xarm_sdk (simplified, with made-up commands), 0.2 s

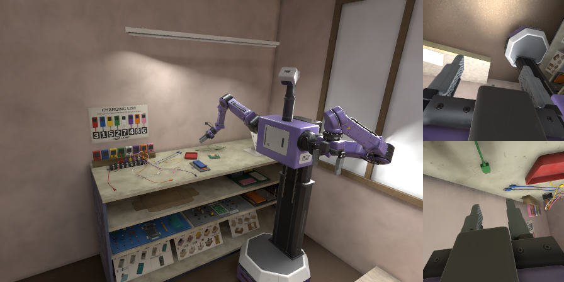R 208 -775 96, 68 -34 -64, 45 89 0, 42. L 308 462 350, 0 0 -100, 0 -100 0, 94. Base. Camera 1232 1032 753, -51 -81 -30, -85 52 4
right.set_servo_cartesian([208.0, -775.3, 96.3, 179.7, 49.9, 152.8])
right.set_gripper_position(379)
left.set_servo_cartesian([307.9, 462.1, 349.6, 179.9, 0.0, 0.0])
left.set_gripper_position(850)
base.move(0.0, 0.0, 0.0)

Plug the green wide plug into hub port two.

right.set_servo_cartesian([209.5, -784.4, 69.2, 180.1, 49.9, 152.8])
left.set_servo_cartesian([307.9, 462.6, 349.3, 180.0, 0.0, 0.0])
base.move(-0.1, 0.0, 0.0)
